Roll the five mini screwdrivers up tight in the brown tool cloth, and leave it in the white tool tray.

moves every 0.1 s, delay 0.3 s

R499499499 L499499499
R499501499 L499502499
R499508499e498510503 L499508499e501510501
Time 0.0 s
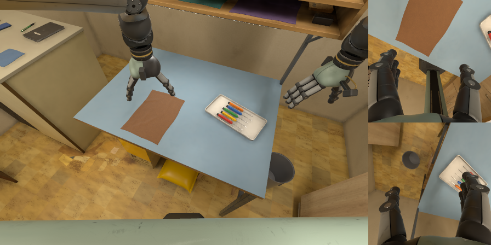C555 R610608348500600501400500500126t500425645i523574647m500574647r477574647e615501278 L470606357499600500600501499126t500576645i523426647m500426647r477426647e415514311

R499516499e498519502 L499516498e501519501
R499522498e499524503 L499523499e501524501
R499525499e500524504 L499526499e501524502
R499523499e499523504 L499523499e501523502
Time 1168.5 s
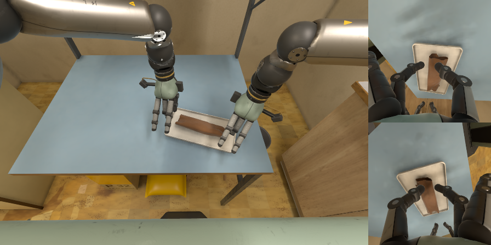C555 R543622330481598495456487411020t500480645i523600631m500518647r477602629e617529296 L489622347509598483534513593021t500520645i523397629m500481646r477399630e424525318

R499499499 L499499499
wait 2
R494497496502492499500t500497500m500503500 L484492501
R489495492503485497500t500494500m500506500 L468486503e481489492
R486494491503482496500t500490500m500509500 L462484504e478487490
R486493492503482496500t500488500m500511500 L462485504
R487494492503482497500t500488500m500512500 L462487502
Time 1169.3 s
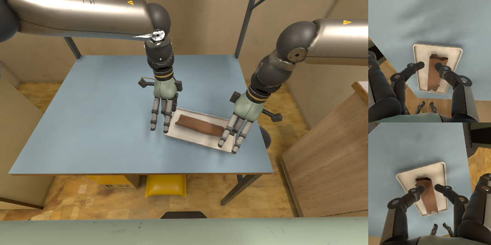C555 R542622329482598495461488409020t500480645i523600631m500518647r477602629e616529296 L486621348509598483534513593021t500520645i523397629m500481646r477399630e422524317

R488495491503482497500t500487500m500512500 L462490499
R489495491503482497500t500487500m500512500e482488508 L461492496
R488494492503483497500t500487500m500513500 L461493495
R488494492503482497500t500487500m500513500 L460492495
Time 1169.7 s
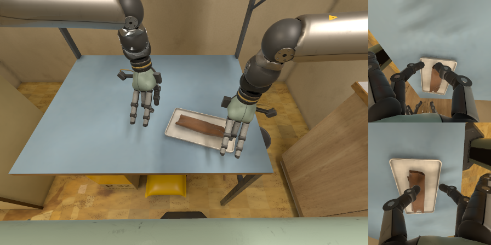C555 R537619326489599495486494401042t500469645i523600631m500529647r477602629e610525301 L470615350509598483534513593021t500520645i523397629m500481646r477399630e412520312

R488495492503482497500t500487500m500513500 L461493495
R488497492503482497500t500487500m500512500 L462493496
R488499493503483497500t500487500m500512500 L465494496e485495487
R488502494503483497500t500487500m500512500 L478496497
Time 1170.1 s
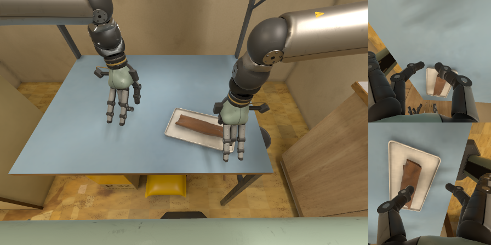C555 R532617323494600498513498401070t500456645i523600631m500544647r477602629e602520304 L453612348509598483534513593021t500520645i523397629m500481646r477399630e400518306

R488504494503482497500t500488500m500512500
R489505495503482497500t500489500m500512499 L500499499
R489506495504482497500t500487500m500511500
R488507495504482497500t500491500m500509499e477497507
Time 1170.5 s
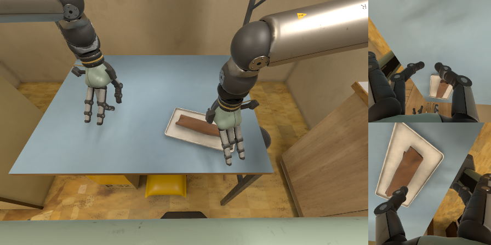C555 R527617321500600501539501408099t500442645i523600631m500558647r477602629e595517308 L439610347510598483534513593021t500520645i523397629m500481646r477399630e392516300

R488507495503482497500t500495500m500505500e477497506
R488506496503483497500t500496499
R488507496503483497500
R488507495503482497500
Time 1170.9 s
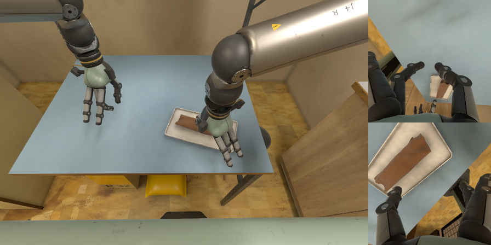C555 R521620319504600507562503422126t500428645i523601631m500573647r477602629e585516311 L439610347509598483534513593021t500520645i523397629m500481646r477399630e392516300

R489507495503482497500t500499500
R490507496503482497500
R490507497503483497500
R491509497503485498500
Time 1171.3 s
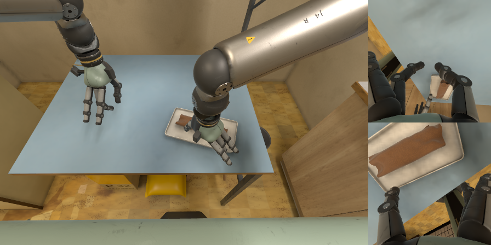C555 R516623317506599512581502442126t500424645i523601631m500574647r477602629e575515314 L439610347509598483534513593021t500520645i523397629m500481646r477399630e392516300

R493511498503488498500
R497513499502493499500
R499514501
R501515502
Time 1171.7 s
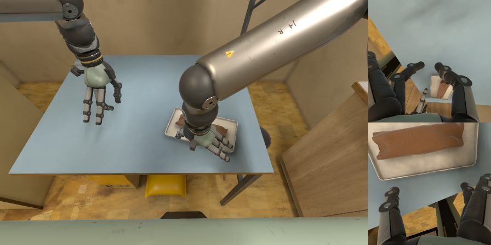C555 R512627317507598518593500464126t500424645i523601631m500574647r477602629e567516316 L439610347509598483534513593021t500520645i523397629m500481646r477399630e392516300

R502515502e498509504
R502509501
hold
hold
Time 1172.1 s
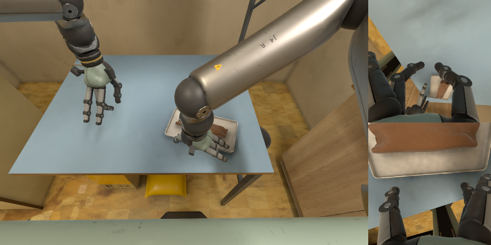C555 R510633317507598520595500470126t500424645i523601631m500574647r477602629e563521318 L439610347509598483534513593021t500520645i523397629m500481646r477399630e392516300

hold
hold
hold
hold
R502500500 L502499499
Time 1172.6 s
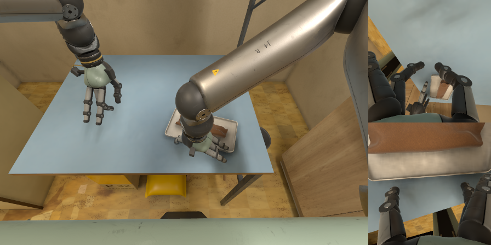C555 R511636318507598520595500470126t500424645i523601631m500574647r477602629e563522318 L439610347509598483534513593021t500520645i523397629m500481646r477399630e392516300

L503499499
hold
R501499499
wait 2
R502503502
R503506505
R503505506
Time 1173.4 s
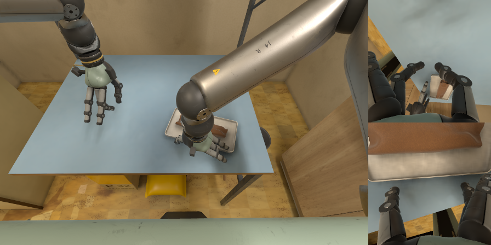C555 R511636318507598520595500470126t500424645i523601631m500574647r477602629e563522318 L439610347509598483534513593021t500520645i523397629m500481646r477399630e393516300

R502502506
R502500505
R503500505501500500500
R503500508503500500500
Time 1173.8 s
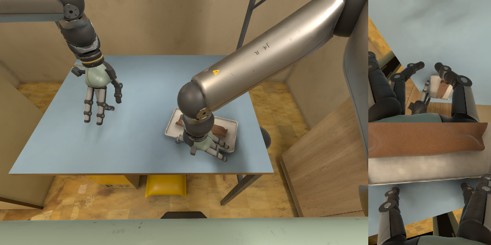C555 R512638320507598520595500470126t500424645i523601631m500574647r477602629e564523318 L439610347509598483534513593021t500520645i523397629m500481646r477399630e393516300

R504500511504500499500
R506499514504500498500
R506499517506500498500
R507499520507500498500
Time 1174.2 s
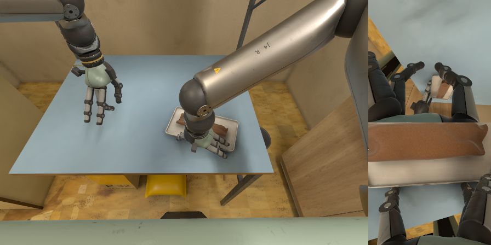C555 R513638323507597522595500470126t500424645i523601631m500574647r477602629e565524319 L439610347509598483534513593021t500520645i523397629m500481646r477399630e393516300

R507499521507500498500
R508500521508500498500
R508500521508500498500
R508499522506501499500
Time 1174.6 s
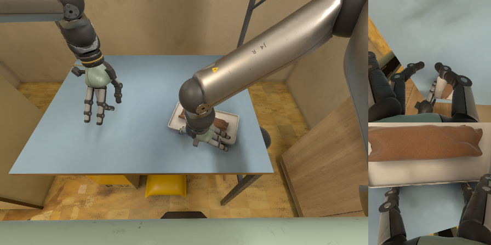C555 R515638331510595530595500470126t500424645i523601631m500574647r477602629e564524318 L439610347509598483534513593021t500520645i523397629m500481646r477399630e393516300

R508499522504501499500e503501500
R508500522504500499500e503501500
R507500521504500499500e502501500
R507499519503500499500
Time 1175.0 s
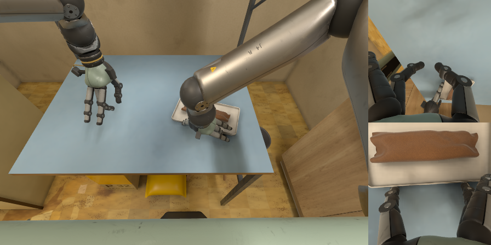C555 R518638341513591539595500469126t500424645i523601630m500574647r477602629e564524319 L439610347509598483534513593021t500520645i523397629m500481646r477399630e393516300

R506499517502500500500
R505499515502500500500
R505500512
R504499509
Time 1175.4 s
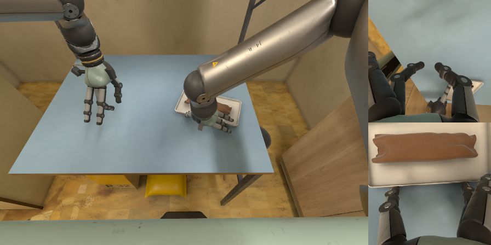C555 R521638350514589543595500469126t500424645i523601630m500574647r477602629e565524318 L439610347509598483534513593021t500520645i523397629m500481646r477399630e393516300

R503499506
hold
hold
hold
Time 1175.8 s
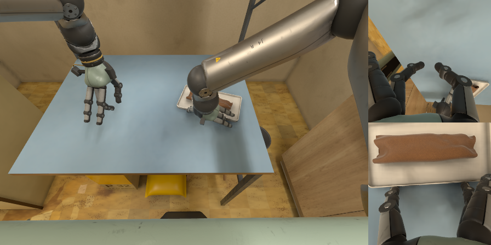C555 R523638356514588545595500469126t500424645i523601630m500574647r477602629e567524318 L439610347509598483534513593021t500520645i523397629m500481646r477399630e393516300

R498497492
R496494484i500502498
R494491478
R493489474499500500500
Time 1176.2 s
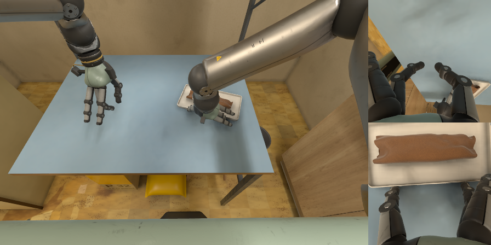C555 R523638357514588545595500469126t500424645i523601630m500574647r477602629e567524318 L439610347509598483534513593021t500520645i523397629m500481646r477399630e393516300

R491487469497500501500
R490485466497500501500
R489483464497500501500e488485495
R490484464497500500500
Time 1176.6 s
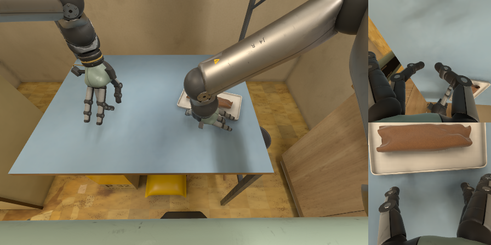C555 R521635349514589544595500469126t500424645i523601631m500574647r477602629e565522318 L439610347509598483534513593021t500520645i523397629m500481646r477399630e393516300

R490484464497500500500
R490484465497500501500
R490483465497500501500e485477488
R491485466497500501500e483474485
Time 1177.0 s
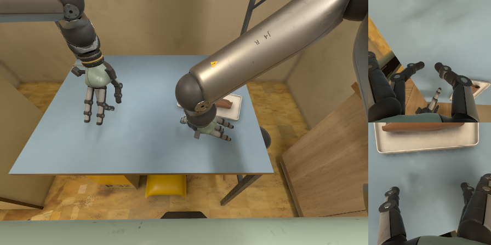C555 R516628334513591541595500469126t500424645i523601631m500574647r477602629e561516316 L439610347509598483534513593021t500520645i523397629m500481646r477399630e393516300

R494490478e490485491
hold
R501500499499501500500
hold
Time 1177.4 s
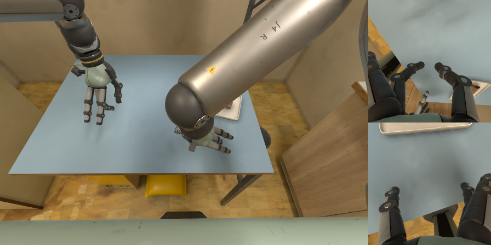C555 R511621319511592537595500470126t500424645i523601631m500574647r477602629e554507311 L439610347509598483534513593021t500520645i523397629m500481646r477399630e393516300

hold
hold
hold
hold
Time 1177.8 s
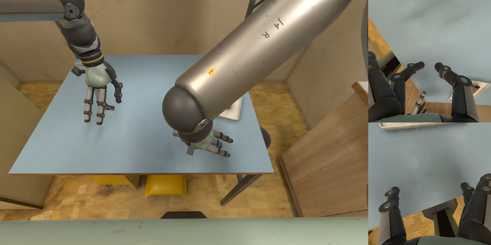C555 R510621317512593536595500469126t500424645i523601631m500574647r477602629e553506311 L439610348509598483534513593021t500520645i523397629m500481646r477399630e393516300

R501499500
hold
hold
hold
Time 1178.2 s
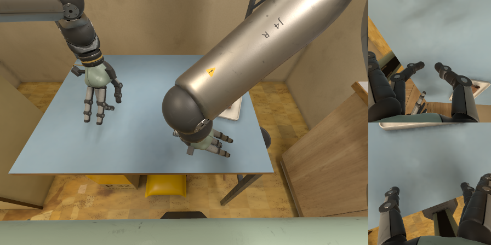C555 R510621317512593536595500469126t500424645i523601631m500574647r477602629e553506311 L439610348509598483534513593021t500520645i523397629m500481646r477399630e393516300

hold
hold
hold
hold
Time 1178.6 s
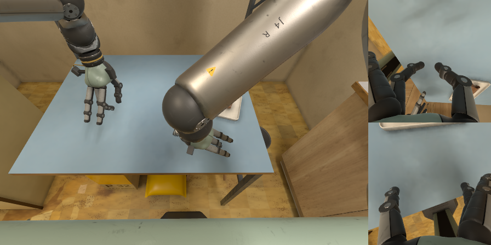C555 R510621317512593536595500469126t500424645i523601631m500574647r477602629e553506311 L439610347509598483534513593021t500520645i523397629m500481646r477399630e393516300

hold
hold
hold
hold
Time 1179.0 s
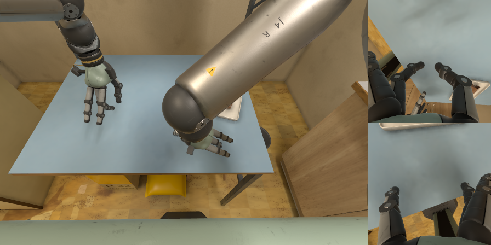C555 R510621317512593536595500469126t500424645i523601630m500574647r477602629e553506311 L439610347509598483534513593021t500520645i523397629m500481646r477399630e393516300

done
